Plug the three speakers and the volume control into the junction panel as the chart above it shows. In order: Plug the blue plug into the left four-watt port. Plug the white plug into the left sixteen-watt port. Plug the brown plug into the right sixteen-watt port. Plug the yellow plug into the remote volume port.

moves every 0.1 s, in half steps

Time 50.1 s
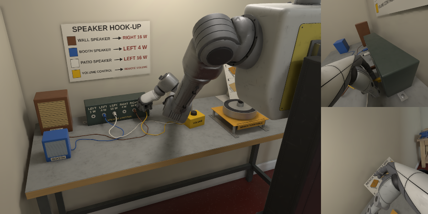C526 R627555566427550546559512580104t509490633i525612635m507613635r489613631e715578501 L479657560488594532593500537000t518460623i519439624m507451568r489454560e517608467

Lt504470483
Lt504470483
Lt502478489i504521487
L494498509t500493498i501507497
L495498505t500501500i500500501
L497500503i500499500
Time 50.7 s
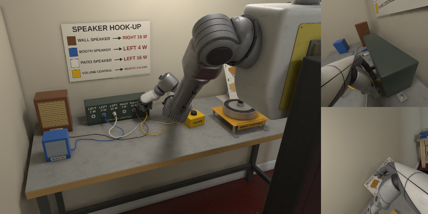C526 R627556567427550546559512580104t509490633i525612635m507613635r489613631e715578501 L478657561488594532593500536000t518460623i519438624m507451568r489454560e517608467

L501500496t500501500i500499500
L502500492t500501500i500499500
L502498490t499504500i499497500
L502488490t499508499i499493499m500501504r500501504
L503474488t499509499i499490499m500501506r500503507
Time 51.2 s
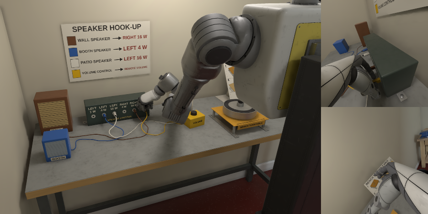C526 R627556567427550546559512580104t509490633i525612635m507613635r489613631e716578501 L479656561488594532593500536006t517465622i518434624m507452568r489454561e517609466

L505456479503500503500t499506500i499494500m500501506r500502508
L510440467509500504500i500498500m499500507r500501506e490520465
L518434451515500506500m499500506r500500504
L524436434520500509500i500501500m500500505
L529444423522500510500m500500502r500500502
